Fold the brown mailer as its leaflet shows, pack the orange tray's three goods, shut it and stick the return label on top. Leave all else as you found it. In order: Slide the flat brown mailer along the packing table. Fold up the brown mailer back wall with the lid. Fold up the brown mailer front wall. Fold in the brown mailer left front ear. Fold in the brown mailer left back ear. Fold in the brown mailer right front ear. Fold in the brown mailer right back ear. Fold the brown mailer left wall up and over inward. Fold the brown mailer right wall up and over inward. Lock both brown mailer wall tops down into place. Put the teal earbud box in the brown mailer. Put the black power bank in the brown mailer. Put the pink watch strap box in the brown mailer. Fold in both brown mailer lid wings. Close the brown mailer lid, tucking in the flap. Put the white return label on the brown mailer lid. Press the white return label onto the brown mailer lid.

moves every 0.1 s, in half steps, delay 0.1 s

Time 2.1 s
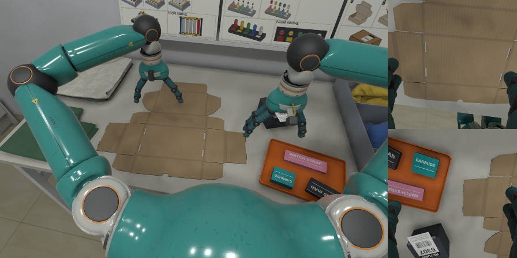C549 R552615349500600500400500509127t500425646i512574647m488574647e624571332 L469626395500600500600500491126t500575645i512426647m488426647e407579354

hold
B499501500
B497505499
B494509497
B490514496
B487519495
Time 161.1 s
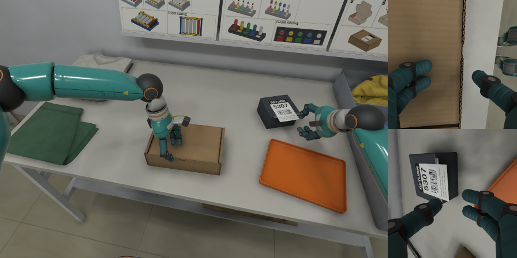C549 R588635376489574566512567427025t500478646i512520646m488520647e598608264 L481645354519597487480491402050t500534645i512467647m488465646e402568337

L500456500498500499500t500496500i500503500m500502500e493480492
L498454506501500496500t500491499i500507499m500504499e492482494
L498464516503500492500t500497500i500504500m500504500
L497476528507500488500t500495499i500504499m500505499
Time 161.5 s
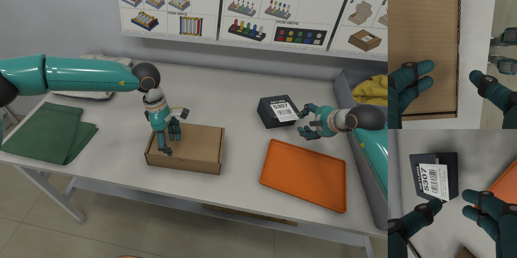C549 R588634376489574566512567427025t500478646i512520646m488520647e598608264 L481637355521597487480491402041t500528645i512471646m488469646e401564336

L492482541511500481500t500501501i500500501m500500501
L489482552516500475500t500497501i500504501m500504501
L487488562520500470500t500497501
L485492571522500464500t500495500i500505500m500505500
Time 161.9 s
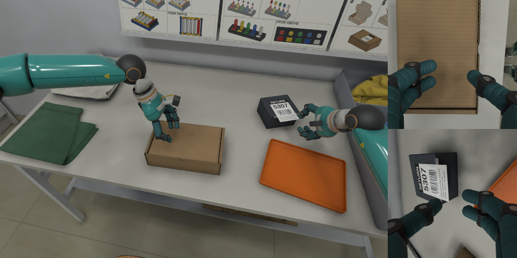C549 R588635376489574566512567427025t500478646i512520646m488520647e597608264 L480633365536593496479504402037t500527645i512474647m488472647e394565335

L484496580524500461500t500495500i500506500m500506500e439536492
L486498574523500465500t500496499i500504499m500504499e453534493
L492498541513500479500t500491497i500507498m500508498
L498498513t500499500i500501500m500502500
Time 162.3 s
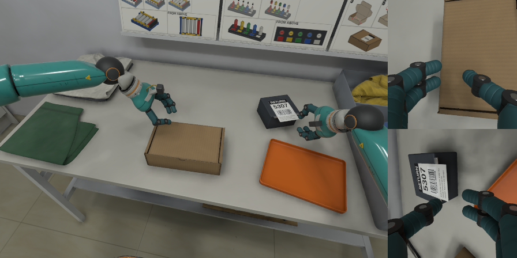C549 R587635376489574566512567427025t500478646i512520646m488520647e598609264 L478632381559580510483524405025t500521645i512479646m488478646e382572334

L502502501501500498500t500502501
hold
hold
R496532519513498502500t500501500
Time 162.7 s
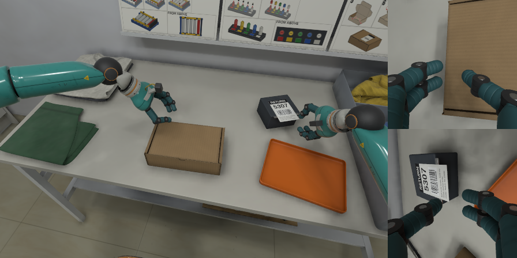C549 R588635376489574566512567427025t500478646i512520646m488520647e598608264 L478632381560579510483525405024t500521645i512480647m488480647e381573334

R493562540524496505500
R493562547524498505500t500504498i500497499m500497499
R494540545518500503500t500501500i500499500m500499500
R491524543t500504499i500498499m500498499
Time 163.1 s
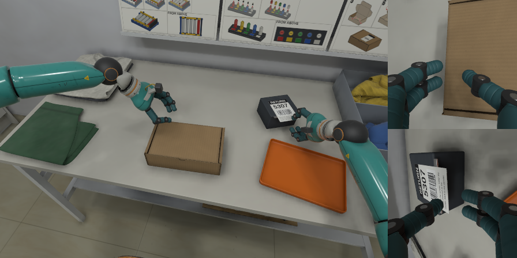C549 R586645385486564576511577437021t500481645i512519646m488519646e595617265 L478632381560579510483525405024t500521645i512480647m488480647e381573334

R491510543503500500500t500501501i500498501m500498501
R493504537t500504501i500496501m500496501
R494504525
R498500513t500505500i500495500m500494500
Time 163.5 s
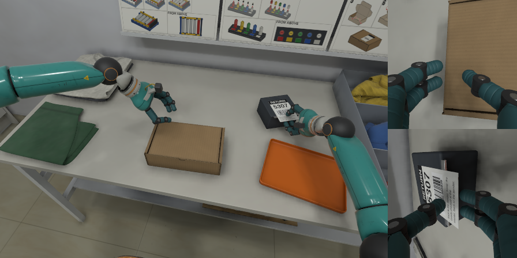C549 R585647393485562577511579439016t500484646i512516647m488516647e590620272 L478632381560579510483525405024t500521645i512480647m488480647e381573334

Rt500506500i500494500m500494500
Rt500506500i500494500m500494500
R500498500t500505500i500494500m500494500
R500494500t500506500i500494500m500494500
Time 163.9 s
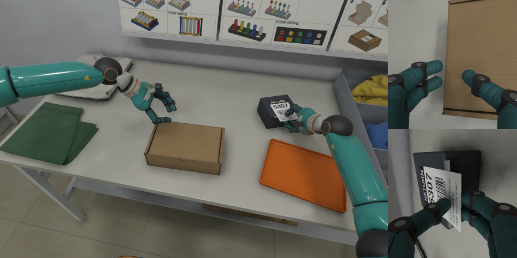C549 R584647394485562577511579439003t500490646i512510647m488510647e589620274 L478632381560579510483525405024t500521645i512480647m488480647e381573334

R500490500t500502499i500498499m500498499
R500490500t500506496i500496497m500496497
R500492500t500510494i500493496m500494496
Rt500510495m500493497
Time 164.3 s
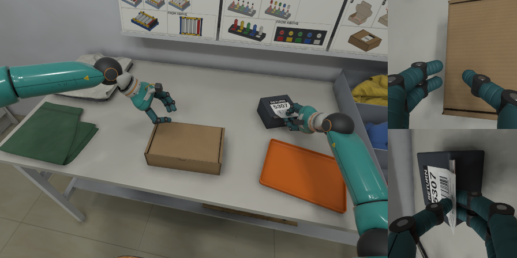C549 R584645394485562577511579439000t500493645i512507646m488507646e589619274 L478632381560579510483525405024t500521645i512480647m488480647e381573334

Ri500493497
hold
hold
R506468492497498500500
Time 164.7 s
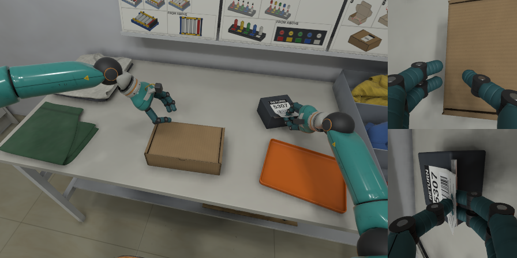C549 R584645395485562577511579439000t500493645i512507646m488506646e589619274 L478632381560579510483525405024t500521645i512480647m488480647e381573334

R511436485
R509426484498500499500 L498498499
R503438482496500499500
R499444482
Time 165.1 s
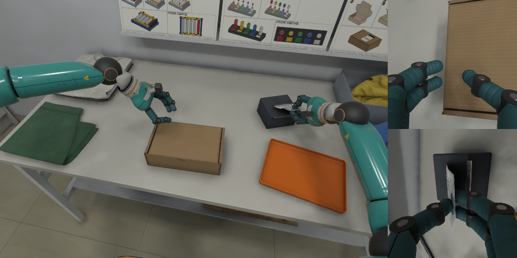C549 R586633391485563576512577438000t500494644i512507646m488506646e592613274 L478631381560579510483525405024t500521645i512480647m488480647e381573334

R493450480498502499500
R467456478498506499500
R435460477500508500500
R402468478502510501500
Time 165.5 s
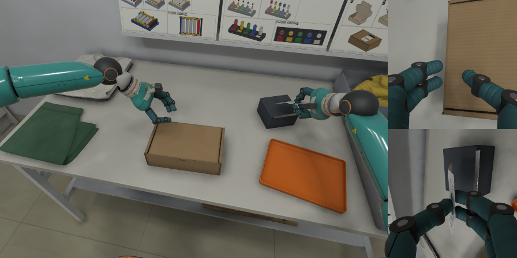C549 R581622387488565575511576436000t500494644i512507646m488506646e594608271 L478631381560579510483525405024t500521645i512480647m488480647e381573334

R381474480502512501500
R378484480502512501500
R387494479500512500500
R391498477497512500500
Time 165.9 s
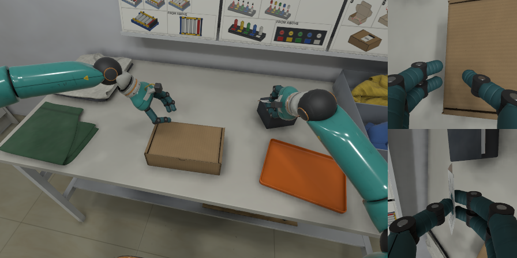C549 R556617382495564577505577436000t500494644i512507646m488506646e593607274 L478632381560579510483525405024t500521645i512480647m488480647e381573334

R392498478496512502500
R392500478496512502500
R394500479497512500500
R397500479497512500500
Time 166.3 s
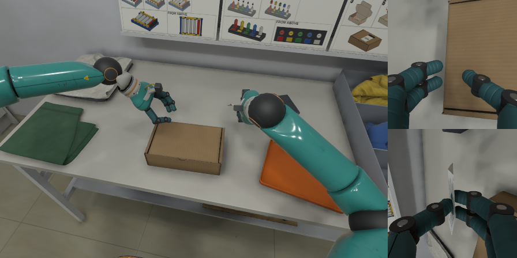C549 R532617377501566575499575434000t500494644i512507646m488506646e585609285 L478632381560579510483525405024t500521645i512480647m488480647e381573334

R397504479497512500500
R399508478497510500500
R401510480496510502500e435474552
R403514481496510502500e440448548
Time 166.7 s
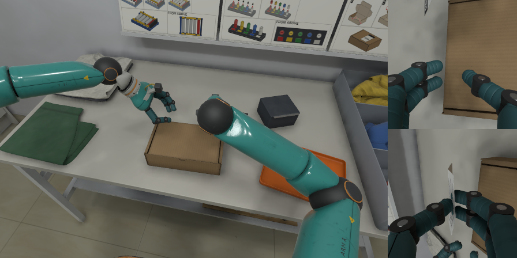C549 R509619372508567574493574433000t500494644i512507646m488506646e570610299 L478632381560579510483525405024t500521645i512480647m488480647e381573334

R411514482497510500500e441444543
R447510488e462466524
R484502495
hold
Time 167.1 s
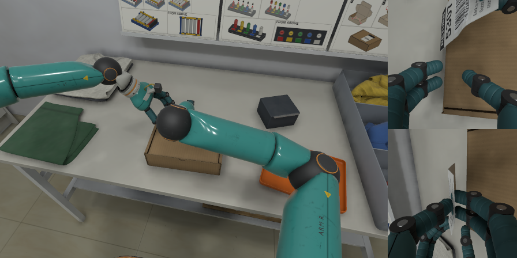C549 R495621369513568572489573433000t500494644i512507646m488506646e558600307 L478631381560579510483525405024t500521645i512480647m488480647e381574334

hold
R498510499e504500498
R498522493e507498498
R498530489e507496498
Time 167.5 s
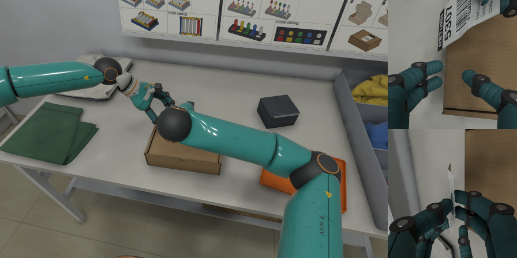C549 R494623368512568572489573432000t500494644i512507646m488506646e559600307 L478631381560579510483525405024t500521645i512480647m488480647e381573334

R499532484e507502498
R497532478e505512496
R494536474
R494536474
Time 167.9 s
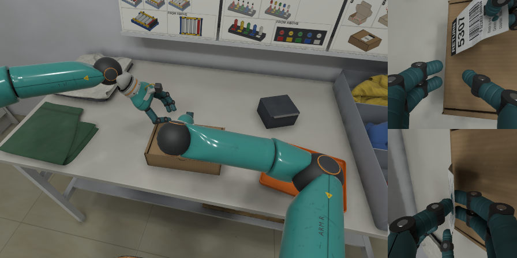C549 R494630364512568572489573433000t500494644i512507646m488506646e560601307 L478631381560579510483525405024t500521645i512480647m488480647e381574334

R495538476e502508497
R496536482e503494500
R498530486e503498500
R498528489e501510498
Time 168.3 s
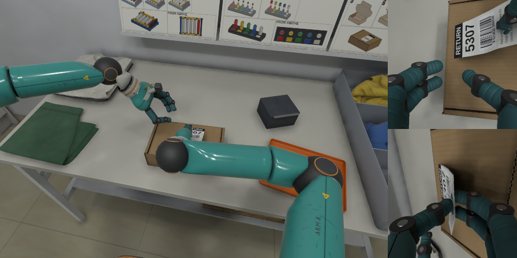C549 R493638359512568572489573433000t500494644i512507646m488506646e560603306 L478632381560579510483525405024t500521645i512480647m488480647e381573334

R499522494e501512498
R500514497e501508498
hold
hold
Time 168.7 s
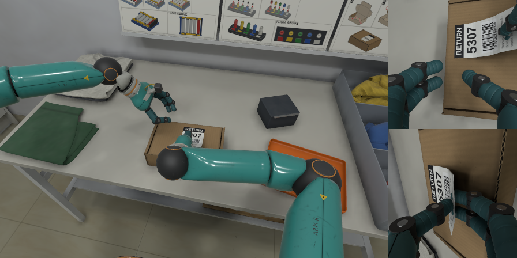C549 R493642358512568572489573432000t500494644i512507646m488506646e561605306 L478631381560579510483525405024t500521645i512480647m488480647e381574334

hold
R500500500 L541518488500496500500i500501500
L578536478500494500500t500496499i500503499m500503499
L582542476500496500500t500497500i500503500m500504500
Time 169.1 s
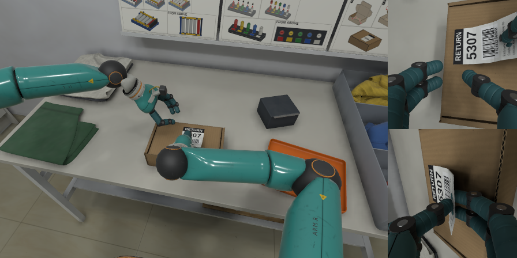C549 R493642358512568572489573432000t500494644i512507646m488506646e560605306 L484634379560579511485525404024t500521645i512481647m488480647e383574335

L562540483500496500500t500497499i500503499m500503499
L537536490t500491497i500508498m500508498
L514532495t500499500i500501500m500501500e516506505
Rm500493497 L503530500t500493498i500505499m500506499
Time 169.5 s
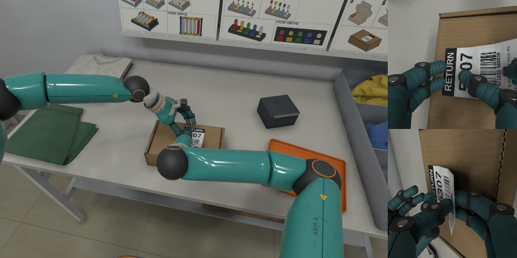C549 R493642358512568572489573432000t500494644i512507646m488506646e560605306 L495643376560579512487525404011t500514643i512486645m488486645e394576338

L500528500t500502502i500499501m500499501
L500524500t500498500i500503500m500502500
L498524499t500496499i500504499m500503499
L498526499t500497499m500503500
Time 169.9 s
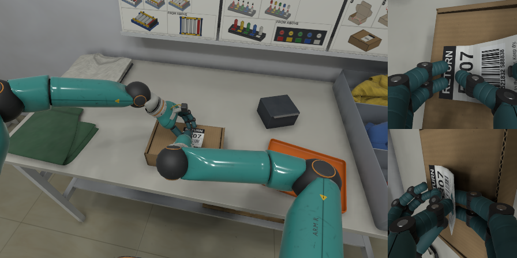C549 R493642358512568572489573433000t500493644i512507646m488506646e560605306 L495646376561578513487526404007t500512643i512488646m488488645e395577339

Rt500506497i500495498m500494497
Rt500502499i500498499m500498499 Lt500506503i500495502m500496504
R500498500t500499500i500501500m500501500 Li500495502
Rt500498500i500502500m500502500 Lm500495504
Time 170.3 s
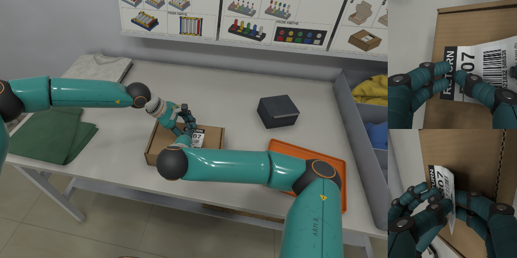C549 R493642358512568572489573432000t500493645i512507646m488507646e561605306 L496646377561578514487527405005t500511644i512488646m488489644e395577339

Rt500497500i500504500m500503500 Lt500506502m500494504
Rt500496500i500505500m500504500 Lt500507502m500493504
Rt500493500i500508500m500508500 Lt500508503m500492505
Ri500508500m500508500 Lt500508503
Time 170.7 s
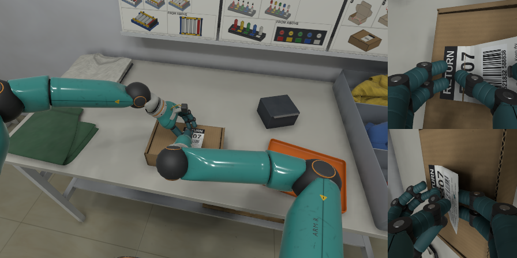C549 R493642358512568572489573432006t500489645i512511646m488511647e560605306 L496646377561578514487527405007t500512644i512486647m488489644e395577339

Rt500496501i500507500m500505500 Lt500509503m500491505
Rt500498501i500505500m500501500 Lt500509503m500490505
Ri500504499m500499500 Lt500510503m500489505
R500496500t500499500
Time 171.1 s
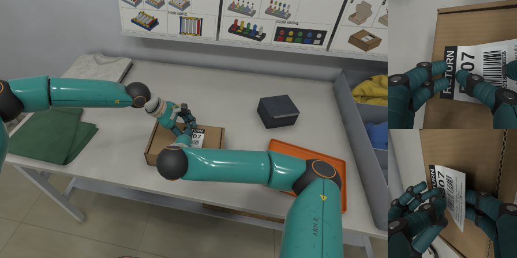C549 R493642358512568572489573433017t500484646i512518647m488518647e561605306 L495646377561578514487527404008t500513644i512486647m488489645e395577339

R500494500i500502500m500498500 Lt500510503m500488505
R500494500i500501500 Lt500510504m500487506
R501496498m500497499 Lt500511504
R500498500i500498500 Lm500487505
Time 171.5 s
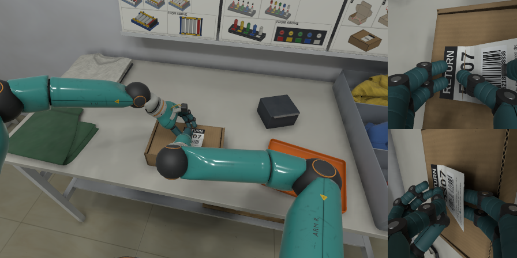C549 R493640358512568572489573433018t500483645i512519646m488516647e560604306 L496646376561578514487527404010t500514645i512486647m488487646e395577339

Ri500497500 Lt500511503m500487504
hold
R500500500 Lm500487504
R500500497
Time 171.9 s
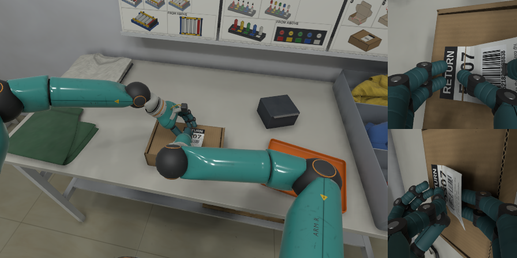C549 R493640358512568572489573433016t500483645i512517646m488515647e560604306 L496646376561578514487527404012t500514645i512486647m488485648e395577339

R499500494 Lt500512504
R499500492m500500499 Lm500494501
R497500488 Lm500495501
R495498486e500490500 Lt500513504m500497500
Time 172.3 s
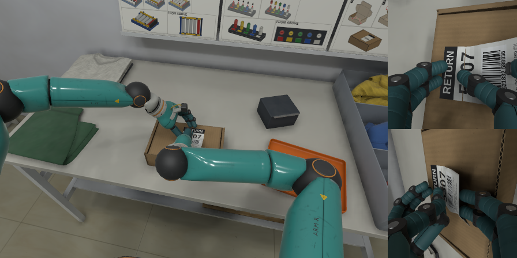C549 R493640357513568572489573433016t500483645i512516646m488515647e560604306 L496646376561578513487526404015t500514645i512486647m488479649e395577339

R495498484m500501499e499482502 Lm500501499
R494496481e500480503 Lm500504498
R494498478499498502500e500484503 Lt500512504m500507498
R494496478e499488502 Lm500507498
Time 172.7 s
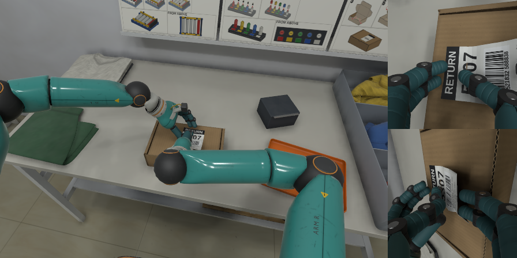C549 R493640355513568572489573433016t500483645i512516646m488515647e560602306 L496646376561578512487525404017t500517645i512486647m488479648e395577339

R496496482e499494502
R499500492 Lt500511504
Lt500510504
Rm500500501
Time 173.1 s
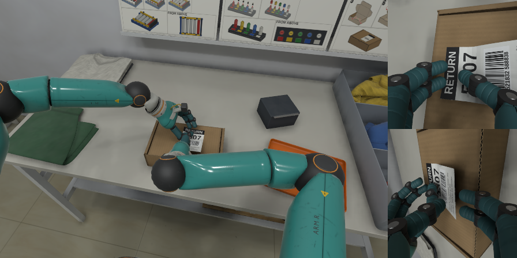C549 R492640351512568572489573433017t500483645i512516646m488516646e560600307 L496646376561578513487525404013t500516645i512486647m488485647e395578339

hold
hold
Lt500510505
R501502506
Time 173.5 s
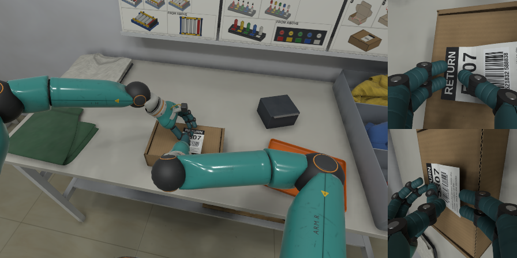C549 R492640351512568572489573433017t500483645i512516646m488516647e560600307 L496646376561578512487525404013t500515645i512486647m488485647e395578339

R502504507 Lt500510504
hold
Lt500510503
hold
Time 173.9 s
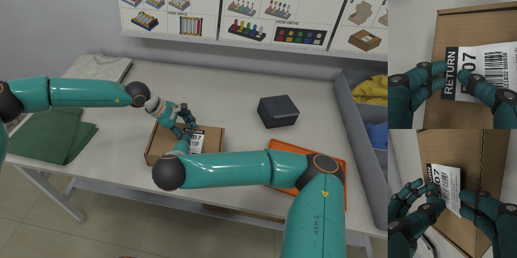C549 R492640351512568572489573433017t500483645i512516646m488516647e560600306 L496645376561578512487525404012t500515646i512486647m488485647e395578339

hold
R523488492t500497500i500503500m500503500
R547472483t500496500i500504500m500504500
R563466482t500495500i500505500m500505500 L497524500
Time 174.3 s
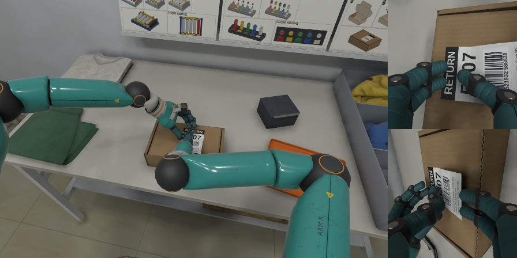C549 R495638350512568572489573433019t500481645i512518646m488517647e562600306 L496646376561578512487525404012t500515645i512486647m488485647e395578339

R571464490497498500500 L497518500
R582460500494494501500t500496500i500504500m500504500 L497504500t500509503
R591458507493490500500t500496500i500504500m500504500e583452420 L498490496t500509503
R601456517488486499500t500496500i500504500m500505500e585446404 L496484475
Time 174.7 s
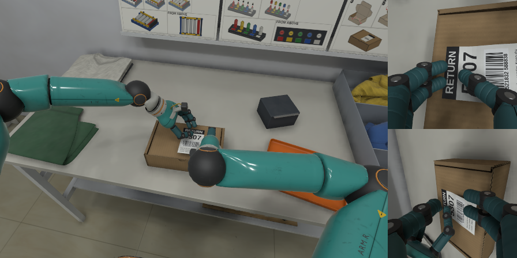C549 R512629348509570571491571430029t500476646i512522646m488522647e578593295 L495645376560579512487525404015t500518647i512486647m488485647e395577339

R610454526486482499500t500497500i500503500e578450393 L493486455t500501500
R614454531484480501500t500496500i500504500m500504500 L494504458t500495498
R607456534484480501500 L496522472t500493498
R567474524i500502500 L497534488
